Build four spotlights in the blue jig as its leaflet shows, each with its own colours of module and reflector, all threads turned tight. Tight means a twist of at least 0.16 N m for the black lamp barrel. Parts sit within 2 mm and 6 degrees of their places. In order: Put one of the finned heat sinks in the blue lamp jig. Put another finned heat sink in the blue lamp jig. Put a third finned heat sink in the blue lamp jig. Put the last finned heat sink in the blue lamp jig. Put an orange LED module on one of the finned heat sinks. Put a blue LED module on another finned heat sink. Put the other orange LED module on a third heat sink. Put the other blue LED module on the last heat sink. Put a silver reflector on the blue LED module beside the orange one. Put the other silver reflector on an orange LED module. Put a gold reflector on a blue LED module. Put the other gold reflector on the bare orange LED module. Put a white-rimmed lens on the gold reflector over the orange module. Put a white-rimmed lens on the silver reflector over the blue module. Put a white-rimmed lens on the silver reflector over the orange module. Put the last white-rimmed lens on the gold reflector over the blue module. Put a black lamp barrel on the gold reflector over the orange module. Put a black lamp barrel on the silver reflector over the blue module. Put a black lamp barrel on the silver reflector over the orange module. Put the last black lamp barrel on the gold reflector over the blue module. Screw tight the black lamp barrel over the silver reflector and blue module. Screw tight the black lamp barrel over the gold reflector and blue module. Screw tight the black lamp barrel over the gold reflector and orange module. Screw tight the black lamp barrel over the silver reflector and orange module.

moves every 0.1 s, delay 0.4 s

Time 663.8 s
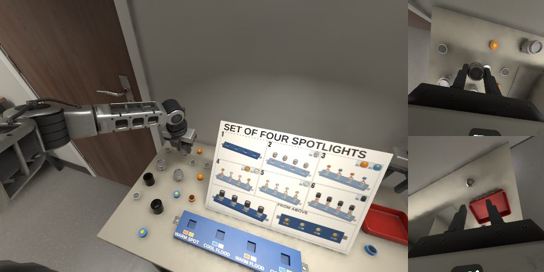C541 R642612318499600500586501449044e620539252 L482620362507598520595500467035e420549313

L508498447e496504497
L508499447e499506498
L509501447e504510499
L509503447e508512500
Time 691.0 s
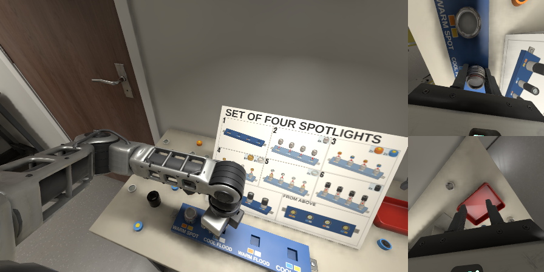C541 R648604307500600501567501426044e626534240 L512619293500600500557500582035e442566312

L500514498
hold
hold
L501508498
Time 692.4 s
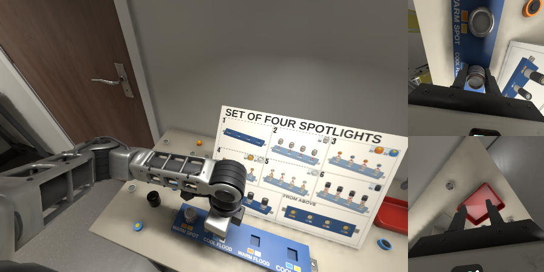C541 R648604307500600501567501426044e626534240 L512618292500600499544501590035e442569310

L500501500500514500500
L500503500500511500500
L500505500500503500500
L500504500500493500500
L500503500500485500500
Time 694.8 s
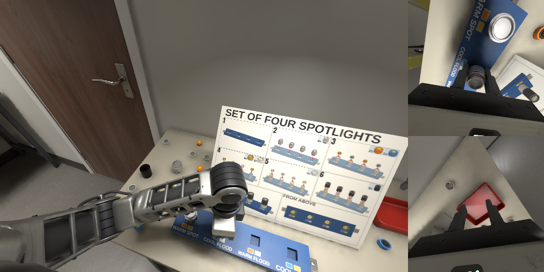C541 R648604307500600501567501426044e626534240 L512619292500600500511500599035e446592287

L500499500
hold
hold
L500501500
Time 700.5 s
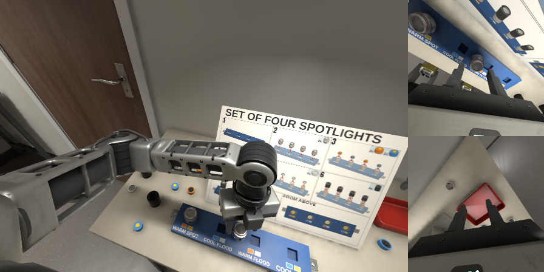C541 R648604307500600500567500426044e626534240 L524606286501599489600500507052e455565312

L498505494503514499500
L499508501502510500500
L500509504501506500500
L500509505
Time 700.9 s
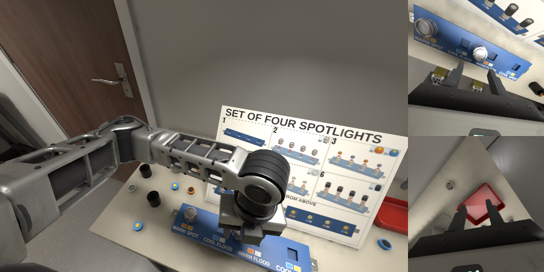C541 R648604307500600501567500426044e626534240 L522602280499600496599500484055e458558315

L500505504
L500502502
hold
hold
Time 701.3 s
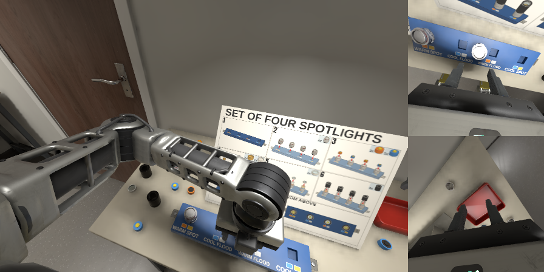C541 R648603307500600501567500426044e626534240 L521605280500600499595500468055e459558315

L504504510
L507508519
L506513518
L504516511
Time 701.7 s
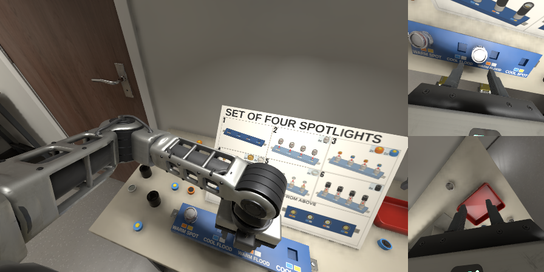C541 R648603307500600501567501426044e626534240 L521607281500600499595500468055e458558315

L502514505
L501509502
hold
hold
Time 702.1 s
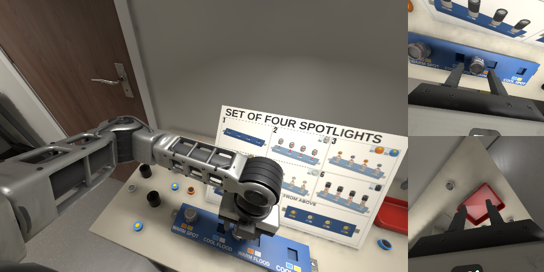C541 R648603307500600501567500426044e626534240 L523611287500600499595500468055e457558315

hold
L500500500500500500474
hold
hold
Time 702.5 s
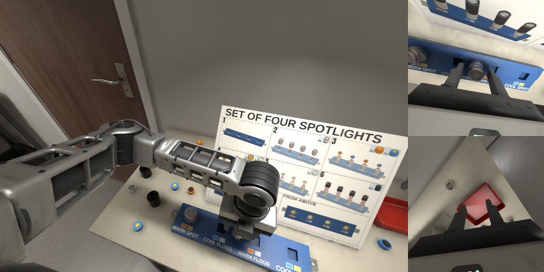C541 R648603307500600501567500426044e626534240 L524614288500600499595500468055e457560314

hold
hold
L500500500500500500492
hold
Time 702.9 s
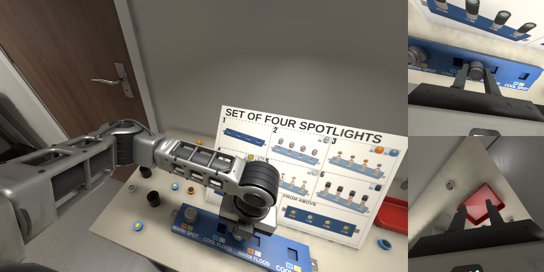C541 R648603307500600501567500426044e626534240 L524614288500600499595500468035e457560314

hold
L500489500500499500500
L498479501500498500500
L492478503501496500500
L485483505500494500500
L479492507500492500500
L476501508500492500500
L482511506500493500500
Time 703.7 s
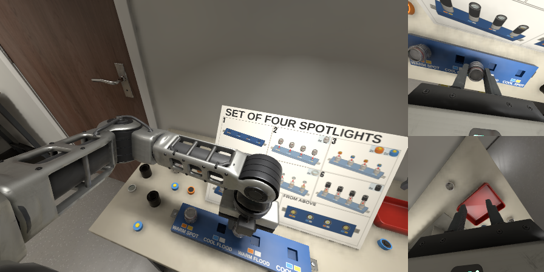C541 R648603307500600501567501426044e626534240 L523608288500600499595500470035e457559315

L490517503500495500500
L497516501
L499511500
L500505500
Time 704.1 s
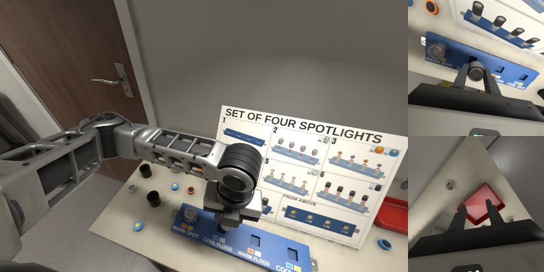C541 R648603307500600501567501426044e626534240 L514606291500600500598500480035e448557316

hold
hold
L500502500500497500500
L500505500500495500500e502500499
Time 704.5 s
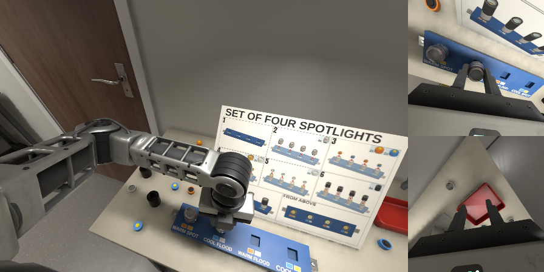C541 R648603307500600501567501426044e626534240 L513612291500600500599500483035e444560315

L500507500500495501500
L501506500500498500500
L500505500500506500500
L500504500500512500500
L500505500500505500500
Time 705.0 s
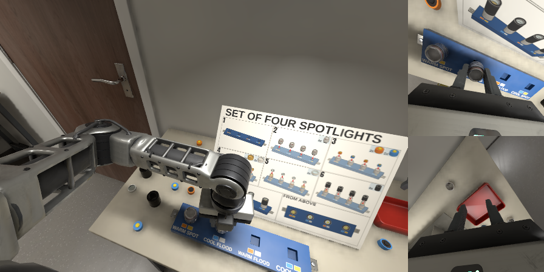C541 R648604307500600501567500426044e626534240 L513613291500600500599500487035e444561314

L500503500500495500500
L500504500500495500500
L500504500500500500500
hold
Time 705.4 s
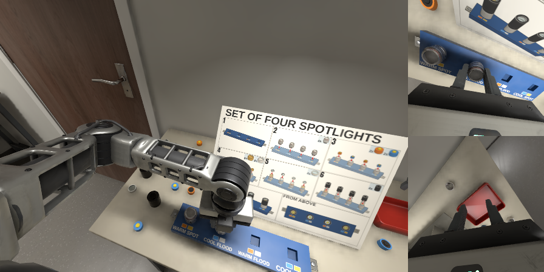C541 R648604307500600501567500426044e626534240 L513616291500600500598500480035e445561314

hold
L500502500500500500515
hold
hold
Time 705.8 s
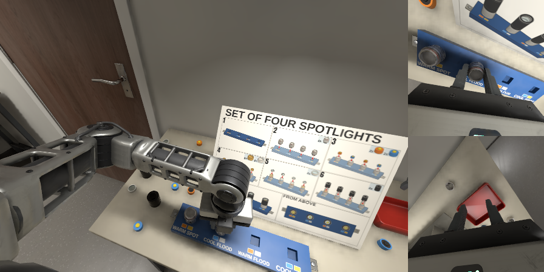C541 R648604307500600501567500426044e626534240 L513617291500600500599500484035e445562314

hold
L500498500
L500489500500501500500
L499479502500502500500
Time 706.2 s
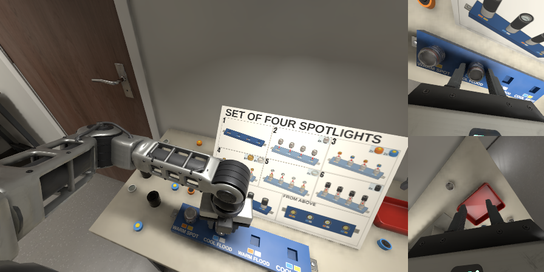C541 R648604307500600501567501426044e626534240 L513617291500600500599500483050e444562314

L493472509501507500500
L486470518501511500504
L478472529502513499500
L473477537502513499500
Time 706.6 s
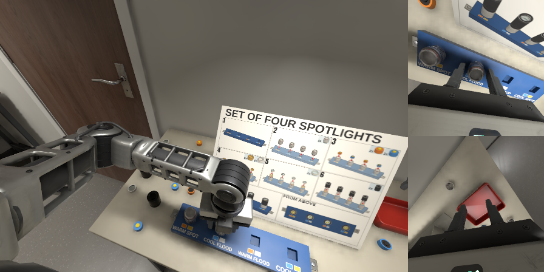C541 R648604307500600501567500426044e626534240 L513616291500600500599500483050e445561314

L470484542502512499500
L470490545502511499500e462482494
L473496548503511499500e468484493
L477500550503511499500
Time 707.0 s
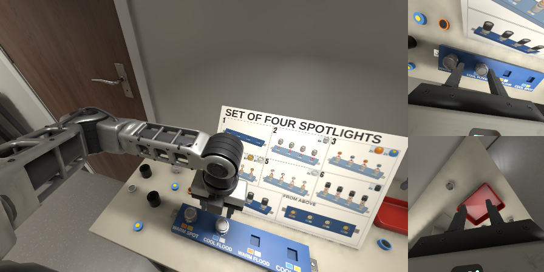C541 R648604307500600501567501426044e625534240 L507604299501600502595500470054e438553317

L483504552503510499500
L490507553503510499500
L499509554503510498500
L508511553503511498500
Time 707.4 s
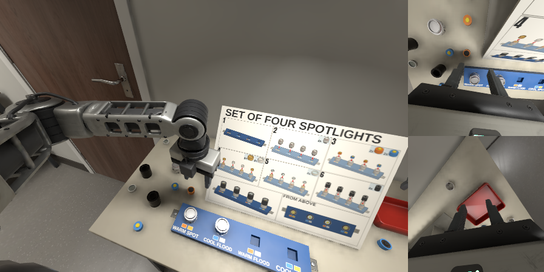C541 R648604307500600501567501426044e626534240 L495599318503600505589499454054e422546315

L518511550503510498500
L527511546504510498500
L536510538504509497500e541502511
L542509530504508497500
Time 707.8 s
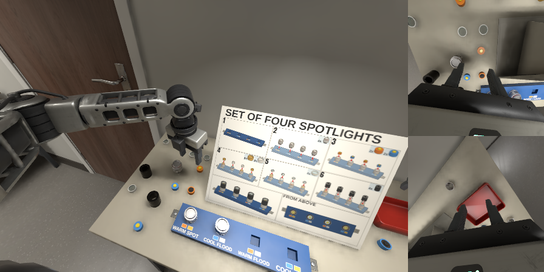C541 R648604307500600501567501426044e626534240 L491601340506600508581499441054e419545314

L540510522504507497500
L533511516503506497500
L521511510502503498500
L511509506
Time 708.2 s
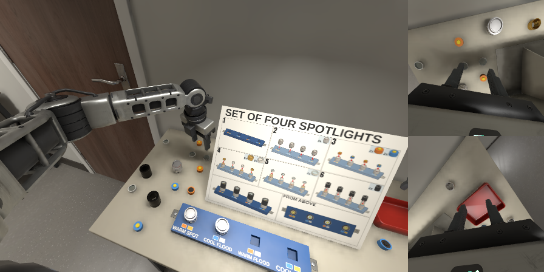C541 R648604307500600501567500426044e626534240 L501606360511599510572499430054e433546318

hold
L501502500
hold
hold
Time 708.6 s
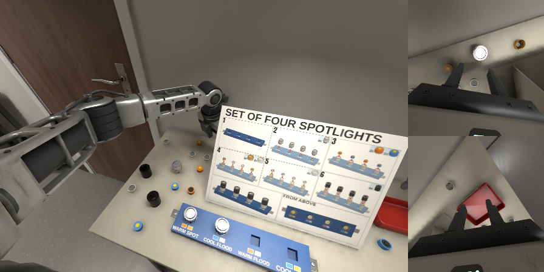C541 R648604307500600501567500426044e626534240 L514610368515598513566500425054e447548319

L509504507
L516508512
L516514510
L509516506
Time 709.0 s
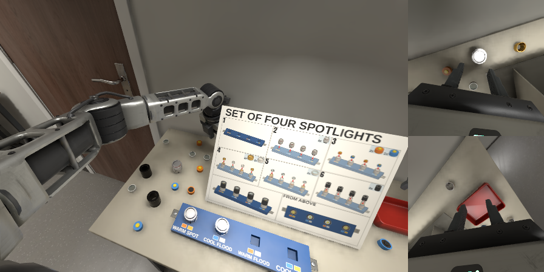C541 R648604307500600501567501426044e626534240 L515611368515598513566500425054e448549319

L504513503
L502508501
L500504500
hold
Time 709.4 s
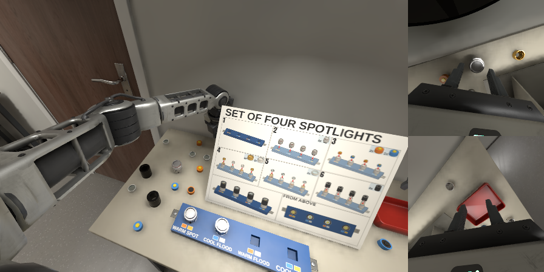C541 R648604307500600501567501426044e625534240 L519615372515598513566500425054e457550318

L500500501
L500500501500500500475
hold
hold
